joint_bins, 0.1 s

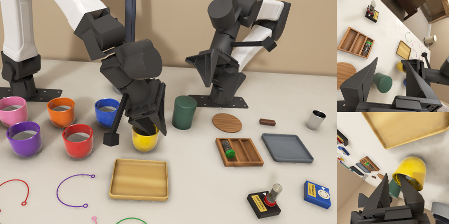R joints 54 11 115 24 64 -100, 288 70 59, -9 62 -78, -36 -75 -55, 28. L joints 49 -65 148 53 107 -120, 249 211 161, 66 -32 -68, 10 -86 51, 75. Camera 738 -11 455, -79 17 -59, 12 98 13

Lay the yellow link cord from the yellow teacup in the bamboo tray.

126 121 137 115 125 128 96 128 128 128 128 128 128 255
